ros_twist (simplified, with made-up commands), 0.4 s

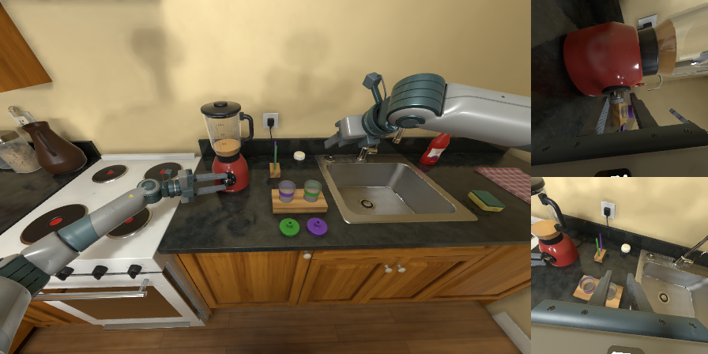R 648 -220 303, 72 14 -68, 19 -98 0, 36. L 711 177 93, 45 -87 -20, 6 -20 98, 50. Base. Head 0 38. Camera 142 -1 566, 79 0 -62, 0 -100 0

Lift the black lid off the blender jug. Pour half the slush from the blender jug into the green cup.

right_twist: {linear: {x: 0.097, y: 0.206, z: -0.020}, angular: {x: 0.06, y: -0.56, z: -0.12}}
right_gripper: {position: 0.036}
left_twist: {linear: {x: 0.003, y: 0.115, z: 0.174}, angular: {x: 0.30, y: -0.20, z: 0.04}}
left_gripper: {position: 0.076}
cmd_vel: {linear: {x: 0.000, y: 0.000}, angular: {z: 0.000}}
head: {pan: 0.00, tilt: 0.00}
